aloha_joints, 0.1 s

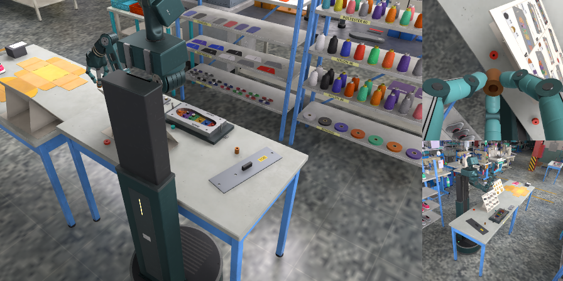R joints -78 49 107 27 -112 164, 130 503 349, -4 12 -99, 40 -91 -13, 18, tips 0 -17 152, 16 9 152, -15 9 152. Torso joints 757. Base. Camera -851 -827 1204, 65 44 -62, 56 -83 -1
[-1.360, 0.855, 1.867, 0.475, -1.953, 2.864, 0.12, 0.000, -0.017, 0.152, 0.016, 0.009, 0.152, -0.015, 0.009, 0.152, 0.757, 0.000, 0.000, 0.000]

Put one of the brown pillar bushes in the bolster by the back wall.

[-1.252, 0.881, 1.789, 0.474, -1.954, 2.820, 0.02, 0.000, -0.004, 0.147, 0.000, 0.000, 0.143, 0.001, -0.001, 0.143, 0.757, 0.000, 0.000, 0.000]
